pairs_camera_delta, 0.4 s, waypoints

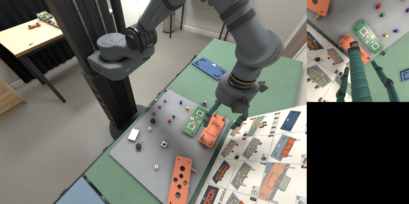R 253 68 538, 6 63 78, -79 -44 42, 99. Base. Camera 572, -5 -62 -78

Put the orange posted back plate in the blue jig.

position x=-9 y=+12 z=+20 | base forward=+0 left=+0 turn_left=+0.0
